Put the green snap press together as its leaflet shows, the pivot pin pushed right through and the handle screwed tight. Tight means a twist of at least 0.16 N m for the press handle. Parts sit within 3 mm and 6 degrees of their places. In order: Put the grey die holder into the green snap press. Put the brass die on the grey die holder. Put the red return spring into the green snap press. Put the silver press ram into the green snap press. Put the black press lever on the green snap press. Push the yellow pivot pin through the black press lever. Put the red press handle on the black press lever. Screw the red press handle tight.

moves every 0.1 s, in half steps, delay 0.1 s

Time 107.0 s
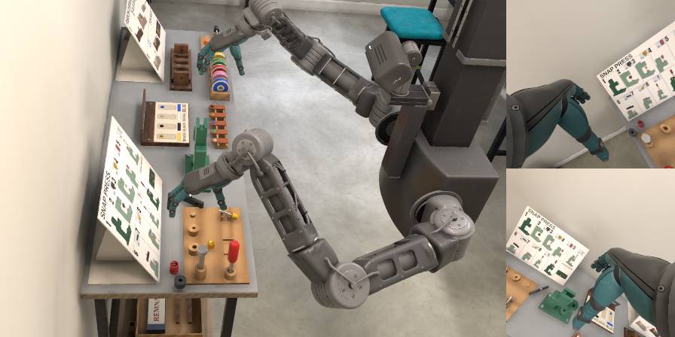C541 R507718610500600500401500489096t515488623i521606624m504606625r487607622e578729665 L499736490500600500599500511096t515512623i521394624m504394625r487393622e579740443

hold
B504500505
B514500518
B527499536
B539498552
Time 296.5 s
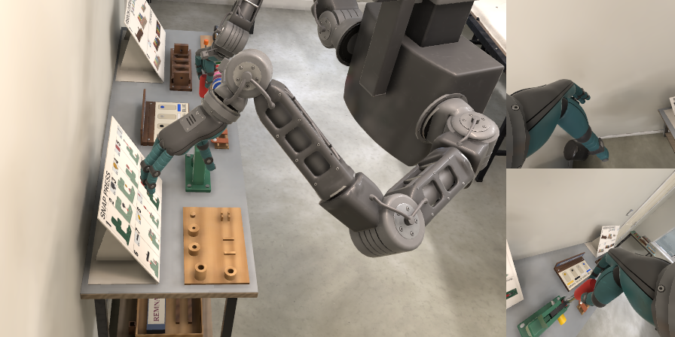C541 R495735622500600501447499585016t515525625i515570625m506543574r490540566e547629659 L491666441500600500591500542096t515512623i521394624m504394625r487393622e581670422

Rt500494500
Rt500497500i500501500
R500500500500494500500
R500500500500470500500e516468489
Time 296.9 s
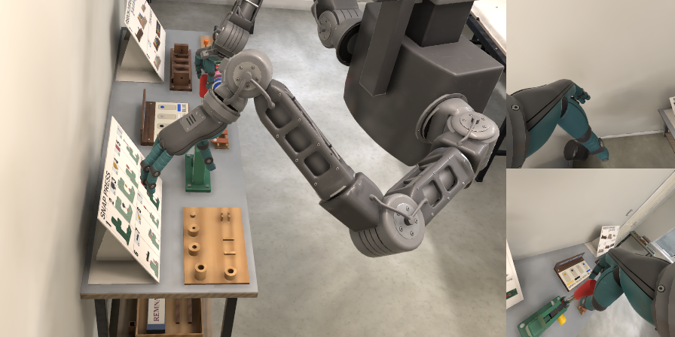C541 R495735622500600501447499585025t515519625i515575625m506543574r490540566e547629659 L491666441500600500591500542096t515512623i521394624m504394625r487393622e581670422

R500502500500440500500
R501500502500416500500
R500500500500402500500e557436480
R500498500499396498500
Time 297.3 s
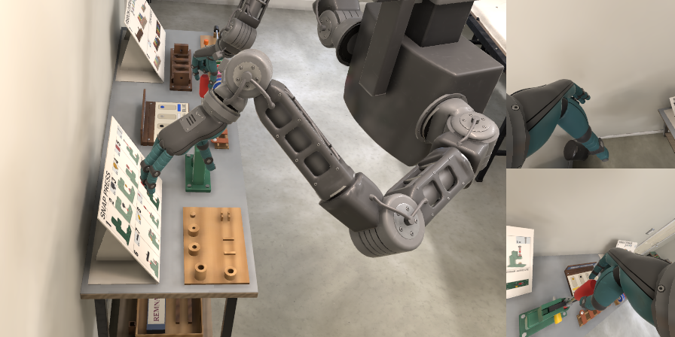C541 R495735622500600501414499552025t515519625i515574626m506543574r490540566e556617655 L491666441500600500591500542096t515512623i521394624m504394625r487393622e581670422

R500498500499394498500
R501498502500392500500
R503500501500392500500
R501500502497394499500
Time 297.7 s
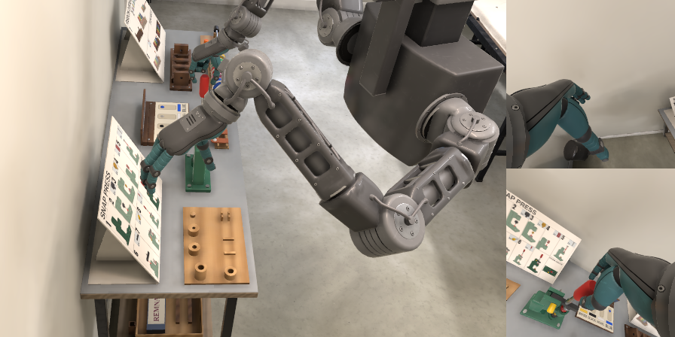C541 R495735622500600501401500487025t515519625i515574626m506543574r490540566e564614656 L491666441500600500591500542096t515512623i521394624m504394625r487393622e582670422

R499500503497394499500
R501500502500394500500e489546530
R500500500500394500500
R500500500500394500500
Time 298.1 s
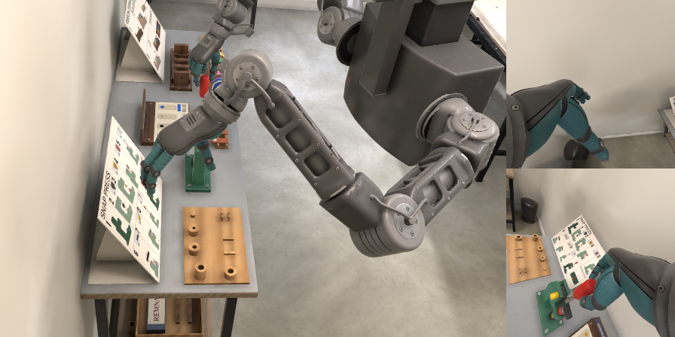C541 R495735622500600500446500416025t515519625i515574626m506543574r490540566e565623663 L491666441500600500591500542096t515512623i521394624m504394625r487393622e581670422

R498500501499394498500
R499500498501394497500
R499500498502396499500t500502500i500499500
R499500498500408500500
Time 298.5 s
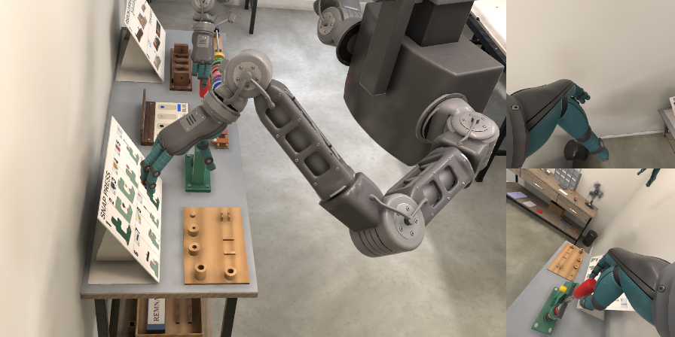C541 R495735622500600500521500402025t515519625i515574626m506543574r490540566e554634665 L491666441500600500591500542096t515512623i521394624m504394625r487393622e581670422

R500500500499424498500t500507500i500494500
R500500500502450499500
R499500498502472499500t500506500i500494500
Rt500506500i500494500
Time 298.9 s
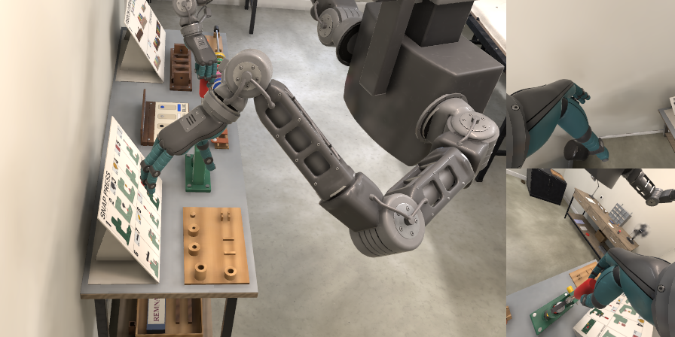C541 R495735622500600500562500421017t515524625i515570626m506543574r490540566e548641666 L491666441500600500591500542096t515512623i521394624m504394625r487393622e581670422

Rt500505500i500494500
R502500499500500500500t500501499i500497499
Rt500507498i501491498m500500499r500500499
Rt501515495i502484495m500500497r500500497
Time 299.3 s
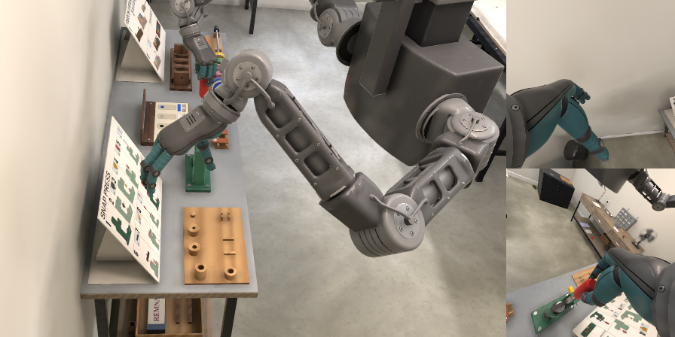C541 R495735622500600500566500425013t515527625i515566626m506543574r490540566e547642666 L491666441500600500591500542096t515512623i521394624m504394625r487393622e581670422

Rt503526491i504475491
R500500500500506500500t503533487i505469487m500500497r500500497
R500500500500528500500i505469486m500500497r500500497
R500500500500552500500t504532487m500500497
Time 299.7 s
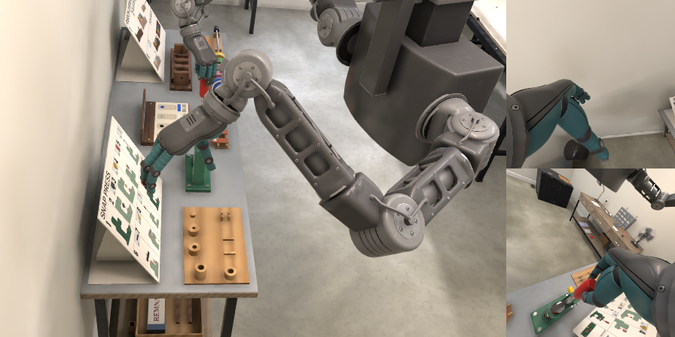C541 R495735622500600500560500420010t514529624i517565626m507544570r490540562e548641666 L491666441500600500591500542096t515512623i521394624m504394625r487393622e581670422

R498500501500560500500i504469486m500500497r500500497
R498500501500556500500m500500497r500501497
R500500500500544500500
R500500500498532501500m500500497r500501497
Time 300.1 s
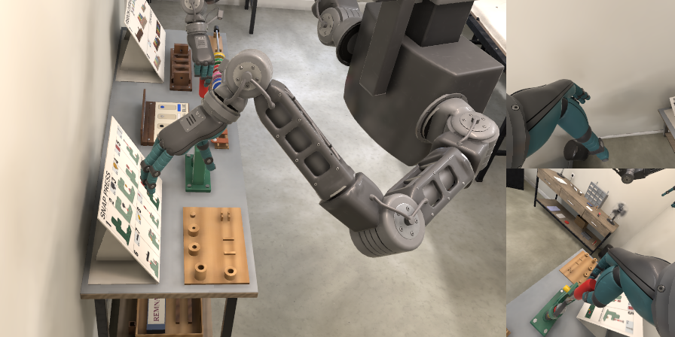C541 R495735622501600500524500403010t514529624i516565625m507544567r490541558e554634665 L491666441500600500591500542096t515512623i521394624m504394625r487393622e581670422

R500500500498526501500
R500500500500524500500
R500500500500524500500t506532486m500501498r500501499
R500500500500524500500
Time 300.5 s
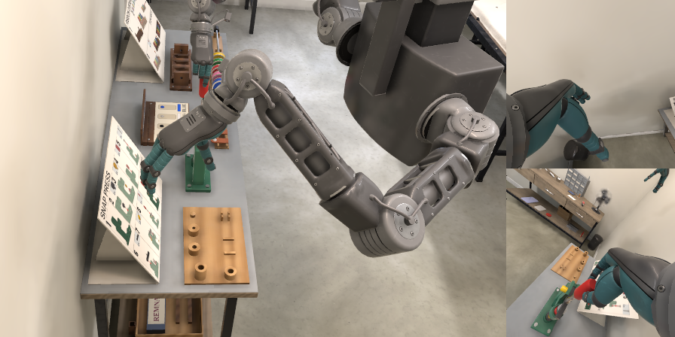C541 R495735622500600500506500400010t514529624i516565625m507544564r490542556e557631665 L491666441500600500591500542096t515512623i521394624m504394625r487393622e581670422

R500500500500524500500
R500500500501524502500
R500500500501524502500
R500500500500524500500
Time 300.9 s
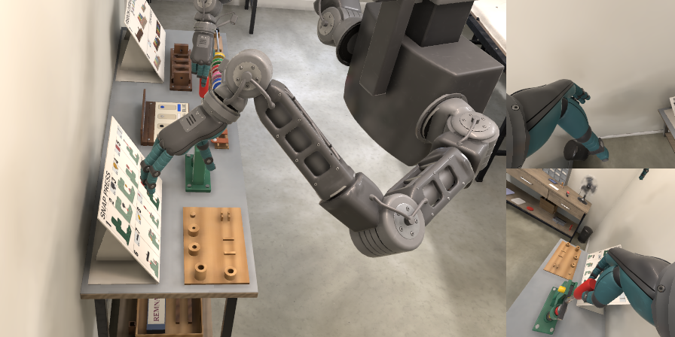C541 R495735622500600500488500401011t515529624i516565625m507545563r490542556e559628664 L491666441500600500591500542096t515512623i521394624m504394625r487393622e581670422

R500500500500526500500
R500500500500524500500
R500500500500524500500
R500500500500524500500
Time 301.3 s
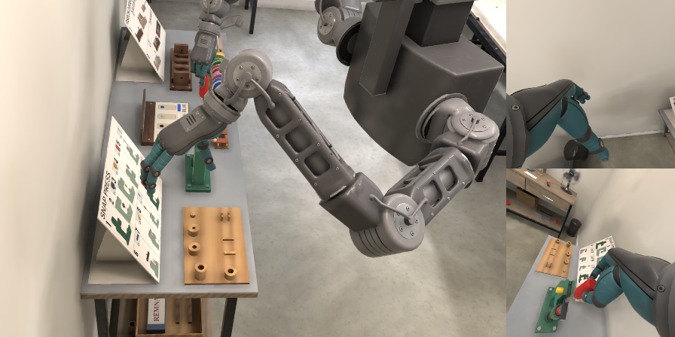C541 R495735622500600500471500404011t515529624i516565625m507545563r490542556e562625663 L491666441500600500591500542096t515512623i521394624m504394625r487393622e581670422

R500500500500524500500
R500500500500524500500
R500500500500526500500
R500500500500526500500
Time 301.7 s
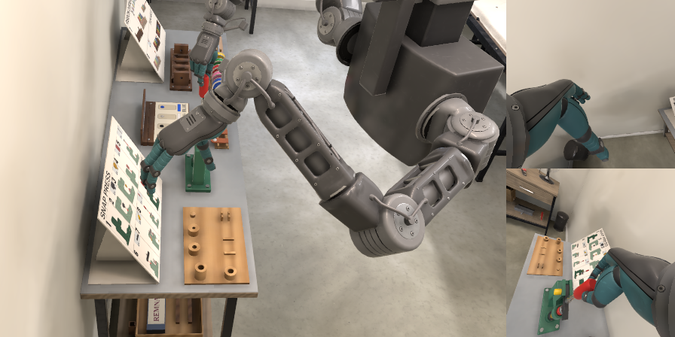C541 R495735622500600500454500411011t515529624i516565625m507545563r490542556e564623662 L491666441500600500591500542096t515512623i521394624m504394625r487393622e581670422

R500500500500524500500
R500500500500524500500
R500500500500524500500
R500500500500524500500
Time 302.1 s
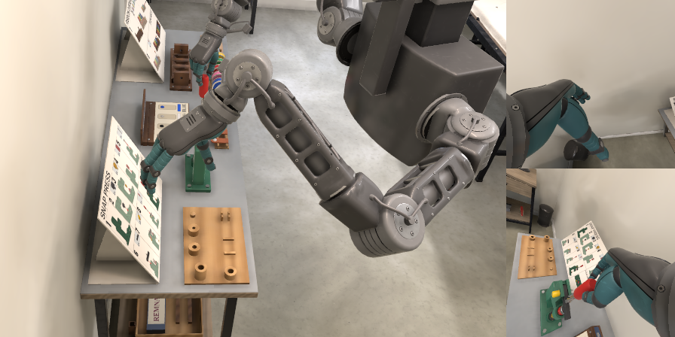C541 R495735622500600500439500421011t514529624i516565625m507545563r490542556e565621661 L491666441500600500591500542096t515512623i521394624m504394625r487393622e581670422

R500500500500526500500
R500500500500524500500t508532487r500501500
R501500502501518502500
R501500502501512502500
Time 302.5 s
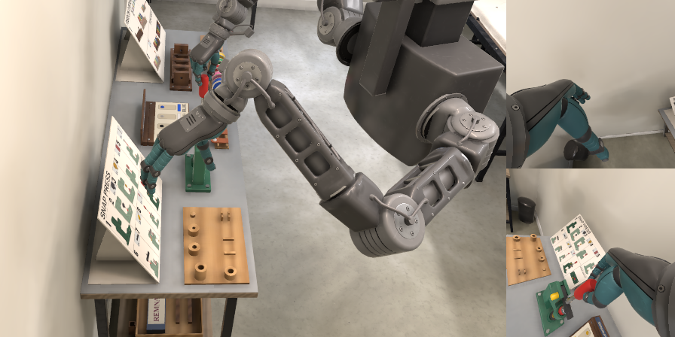C541 R495735622500600500427500431011t513529624i516565625m507545563r490543556e567619660 L491666440500600500591500542096t515512623i521394624m504394625r487393622e581670422

R498500501500510500500
R498500501500510500500
R500500500500508500500
R500500500500508500500
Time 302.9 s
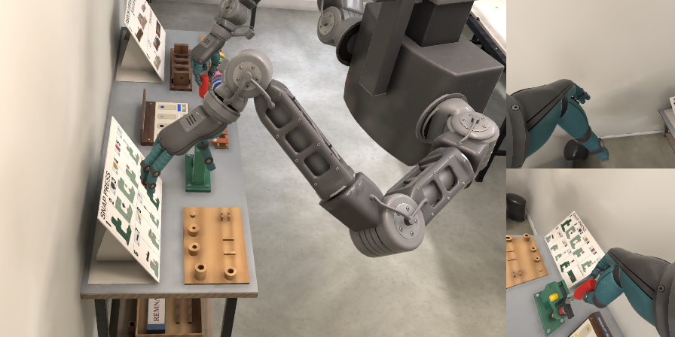C541 R495735622500600500423500436011t513529624i517565625m507545563r490543556e567618660 L491666440500600500591500542096t515512623i521394624m504394625r487393622e581670422

R498500501500510500500
R498500501500510500500t510533487
R500500500500510500500
R500500500500510500500
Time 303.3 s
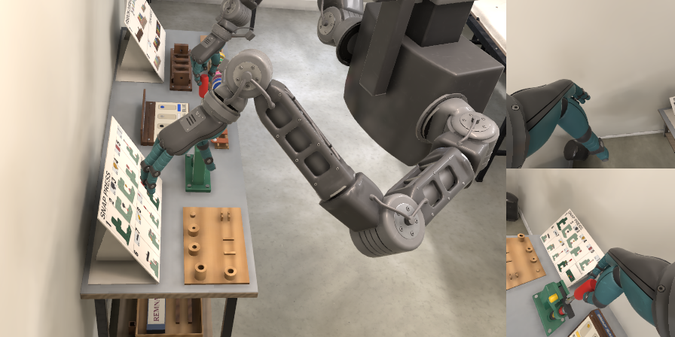C541 R495735622500600500419500441011t513529624i517565625m507545563r490543556e567618659 L491666441500600500591500542096t515512623i521394624m504394625r487393622e581670422

R500500500500510500500t511533486
R500500500500508500500
R498500501500508500500
R498500501500510500500
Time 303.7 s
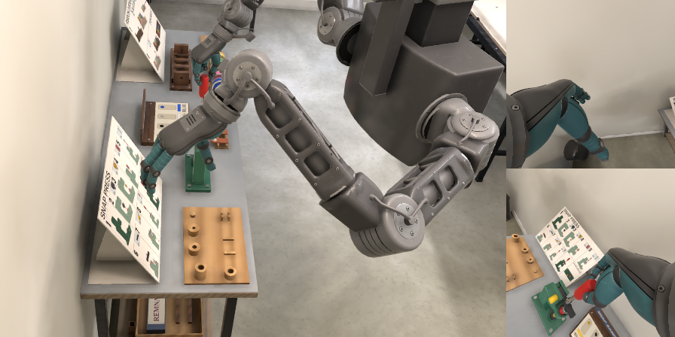C541 R495735622500600499416500445011t513529624i517565625m507545563r490543556e567617659 L491666441500600500591500542096t515512623i521394624m504394625r487393622e581670422

R500500500500510500500t512533486
R500500500500500500500
hold
R498500501500498500500t513533486
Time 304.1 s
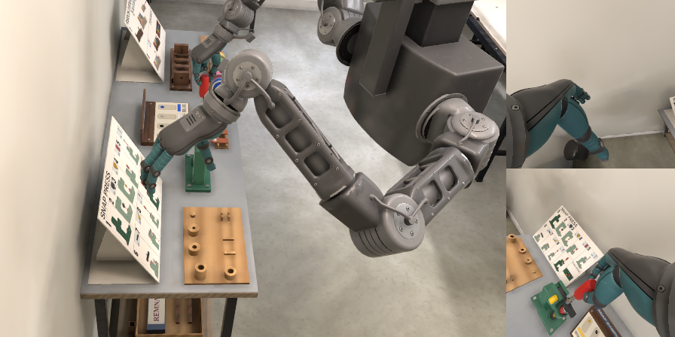C541 R495735622500600499416500446011t513529624i517565625m507545563r490543556e567617659 L491666441500600500591500542096t515512623i521394624m504394625r487393622e581670422

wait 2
Rt511529489i503473489
Rt505513497i501489497
Rt500499500i500501500
Rt500497500i499503500
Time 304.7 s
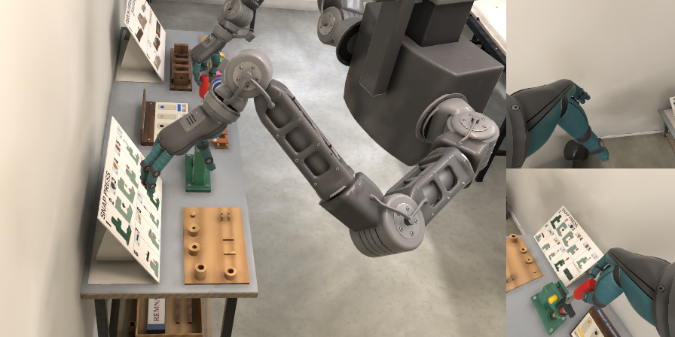C541 R495735622500600499416500446012t514528624i518565626m507545563r490543556e567617659 L491666441500600500591500542096t515512623i521394624m504394625r487393622e581670422

Rt500496500i499505500
R500500500t501490500i499509500m500499504r500498504
Rt501492500i498508500m500500506r500499505
Rt501495500i498504500m500500506r500499505
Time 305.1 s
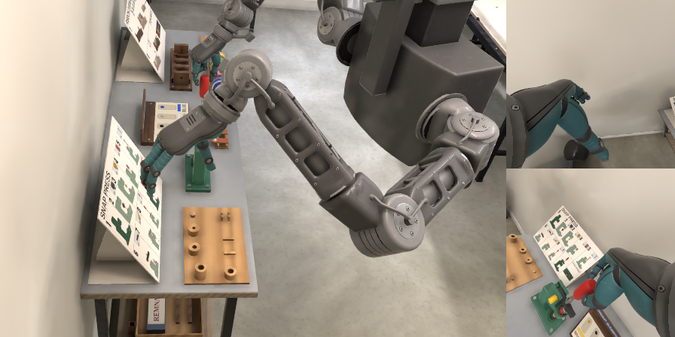C541 R495735622500600499416500447024t514520624i517574626m507544566r490542559e567617659 L491666441500600500591500542096t515512623i521394624m504394625r487393622e581670422

Rm500500506r500499505
Rm500499505r500499505
R500498500r500499504
R500492500t500501500m500500502
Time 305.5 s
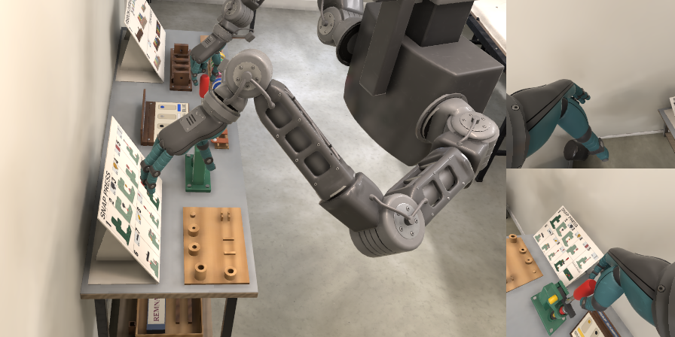C541 R495735622500600499415500447025t515518624i515575626m507543573r490541565e567617659 L491666441500600500591500542096t515512623i521394624m504394625r487393622e581670422

R500486500
R500474493
R502462482
R505462458
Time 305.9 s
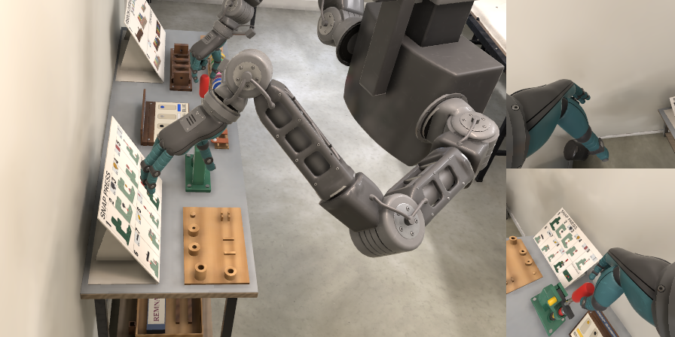C541 R495729621500600499415500447025t515519624i515575626m507544574r490541566e569613655 L491666441500600500591500542096t515512623i521394624m504394625r487393622e581670422

R508470427
R508478409
R508482407
R507486422
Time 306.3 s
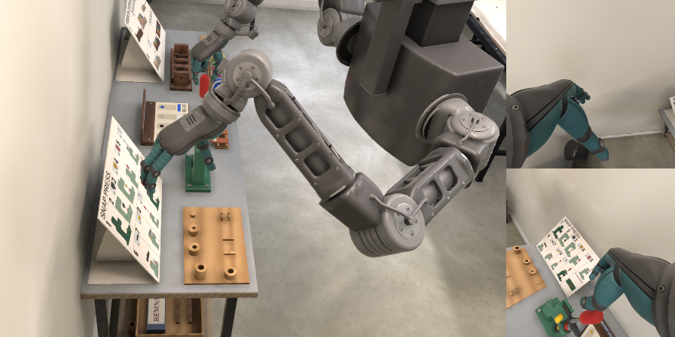C541 R496724606500600500415500447025t515519624i515575626m507544574r490541566e566607649 L491666441500600500591500542096t515512623i521394624m504394625r487393622e581670422

R505490441
R502494464
R500496483
hold
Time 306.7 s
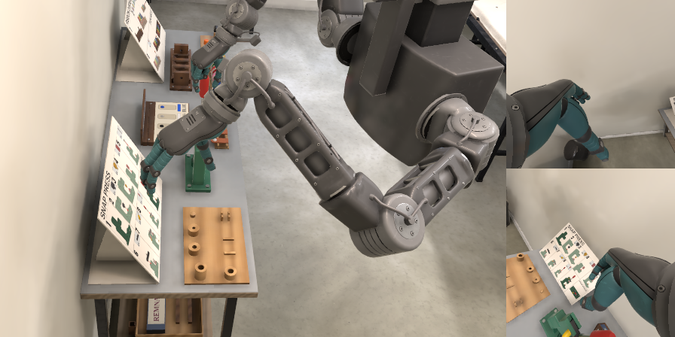C541 R497722595500600500415500447025t515519624i515575626m507544574r490541566e561604643 L491666441500600500591500542096t515512623i521394624m504394625r487393622e581670422

hold
hold
hold
hold
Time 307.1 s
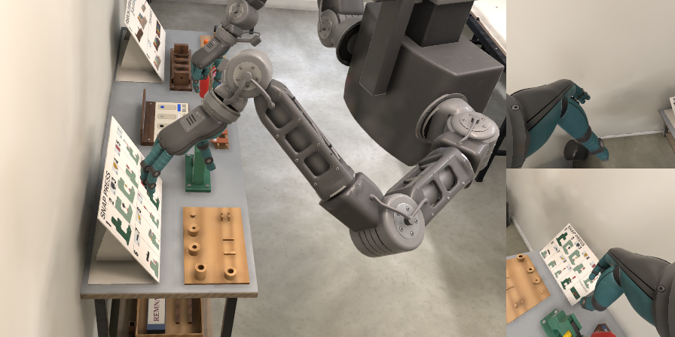C541 R497722595500600499415500447025t515519624i515575626m507544574r490541566e562604644 L491666441500600500591500542096t515512623i521394624m504394625r487393622e581670422

hold
hold
hold
hold
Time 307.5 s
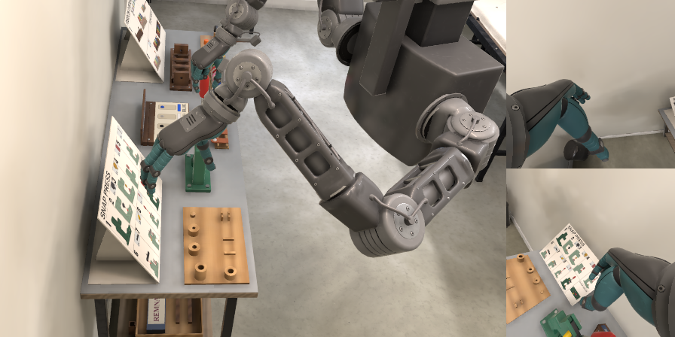C541 R497722595500600499415500447025t515519624i515575626m507544574r490541566e562604644 L491666441500600500591500542096t515512623i521394624m504394625r487393622e581670422

done
